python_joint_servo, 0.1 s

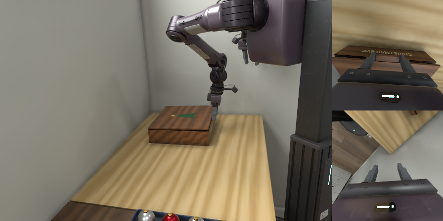R joints 137 21 -136 125 -60 21 -96, 390 -171 342, 2 -22 -98, 100 9 0, 56. L joints 84 12 -125 92 -57 -12 37, 409 58 96, 6 7 -100, -72 69 0, 70. Torso joints 851. Base. Camera -635 876 604, 84 -43 -33, -48 -88 -8
right.servo_j([2.393, 0.374, -2.376, 2.187, -1.041, 0.373, -1.668])
right.gripper.move(0.056)
left.servo_j([1.464, 0.203, -2.179, 1.613, -1.000, -0.207, 0.649])
left.gripper.move(0.070)
torso.move(0.851)
base.move(0.000, 0.000, 0.000)

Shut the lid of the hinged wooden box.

right.servo_j([2.394, 0.374, -2.376, 2.188, -1.041, 0.373, -1.667])
left.servo_j([1.455, 0.200, -2.182, 1.603, -0.993, -0.206, 0.643])
left.gripper.move(0.064)
